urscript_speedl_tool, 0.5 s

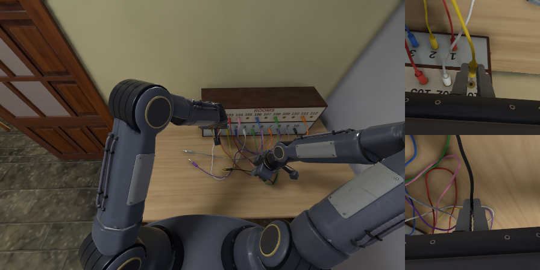R 223 661 306, -23 96 13, -47 0 -88, 3. L 46 608 520, -2 87 50, -100 0 -3, 13. Base. Head 0 52. Camera 773, 0 79 61, 100 0 0

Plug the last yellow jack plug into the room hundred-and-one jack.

speedl(in_tool([0.000, 0.000, 0.000, 0.00, 0.00, 0.00]), a=5) # right
rq_move(255) # right
speedl(in_tool([-0.017, 0.002, 0.008, 0.00, 0.00, 0.00]), a=5) # left
rq_move(255) # left
set_base([0.000, 0.000, 0.000])
set_head([0.00, 0.00])
